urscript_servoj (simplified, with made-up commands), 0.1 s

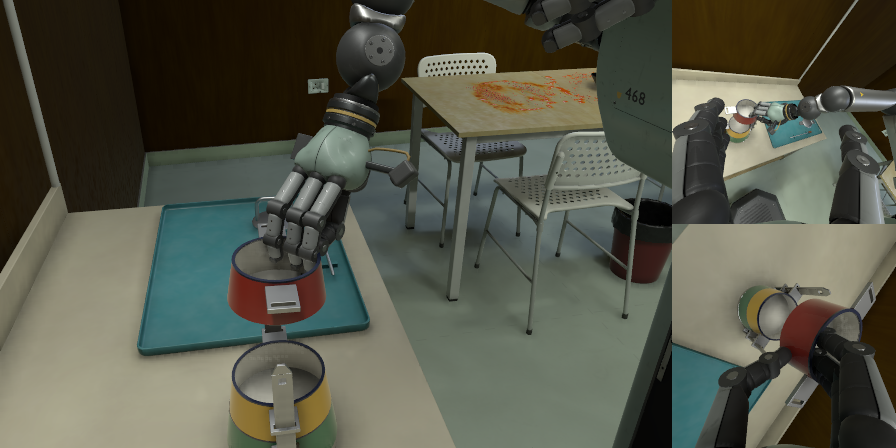R joints 110 29 -105 111 -54 -8 130, 582 2 219, 42 36 -84, 61 57 55, 2, tips 0 -1 139, 23 26 146, 0 19 145, -23 27 145. L joints 117 72 -51 143 -67 16 -104, 413 132 531, 66 -62 -42, -50 -78 37, 126, tips 0 76 145, 23 -74 147, 0 -74 147, -23 -74 147. Torso joints 770. Base. Camera 700 544 565, -24 -84 -48, -96 27 0
right: servoj([1.9277, 0.5047, -1.8397, 1.9389, -0.9377, -0.1387, 2.2696])
right: rq_move(251)
right: set_thumb([0.000, -0.001, 0.139])
right: set_index([0.023, 0.026, 0.146])
right: set_middle([0.000, 0.019, 0.145])
right: set_ring([-0.023, 0.027, 0.145])
left: servoj([2.0459, 1.2587, -0.8821, 2.5022, -1.1665, 0.2774, -1.8075])
left: rq_move(0)
left: set_thumb([0.000, 0.076, 0.145])
left: set_index([0.023, -0.074, 0.147])
left: set_middle([0.000, -0.074, 0.147])
left: set_ring([-0.023, -0.074, 0.147])
set_torso([0.770])
set_base([0.000, 0.000, 0.0000])

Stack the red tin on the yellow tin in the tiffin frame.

right: servoj([1.9240, 0.5005, -1.8385, 1.9263, -0.9375, -0.1271, 2.2663])
right: rq_move(255)
right: set_thumb([0.000, 0.003, 0.137])
right: set_index([0.023, 0.023, 0.145])
right: set_middle([0.000, 0.018, 0.145])
right: set_ring([-0.023, 0.024, 0.145])
set_base([0.000, 0.000, 0.0002])
